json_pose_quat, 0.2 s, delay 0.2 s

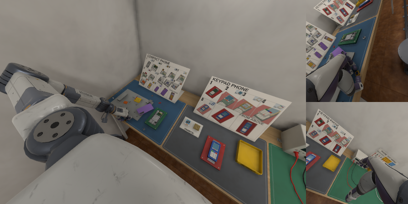R 405 -425 1266, 0 0 -100, 100 0 0, 96, tips 15 -12 123, 21 106 124, 4 106 125, -13 107 122, -28 104 102. L 287 462 849, -1 1 -100, -74 67 1, 10, tips 18 -29 106, 18 -65 108, 6 -44 74, -10 -40 66, -22 -39 60. Head 39 50. Camera 110 48 1541, 50 40 -77, 62 -78 0
{"right": {"position": [0.405, -0.425, 1.266], "rotation": [0.000, 0.707, 0.707, 0.000], "gripper": 0.096, "thumb": [0.015, -0.012, 0.123], "index": [0.021, 0.106, 0.124], "middle": [0.004, 0.106, 0.125], "ring": [-0.013, 0.107, 0.122], "little": [-0.028, 0.104, 0.102]}, "left": {"position": [0.287, 0.462, 0.849], "rotation": [0.002, 0.408, -0.913, -0.007], "gripper": 0.010, "thumb": [0.018, -0.029, 0.106], "index": [0.018, -0.065, 0.108], "middle": [0.006, -0.044, 0.074], "ring": [-0.010, -0.040, 0.066], "little": [-0.022, -0.039, 0.060]}, "head": [0.673, 0.873]}

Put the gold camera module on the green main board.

{"left": {"position": [0.287, 0.461, 0.849], "rotation": [0.001, 0.408, -0.913, -0.006], "gripper": 0.002, "thumb": [0.017, -0.034, 0.106], "index": [0.018, -0.057, 0.108], "little": [-0.021, -0.039, 0.059]}}
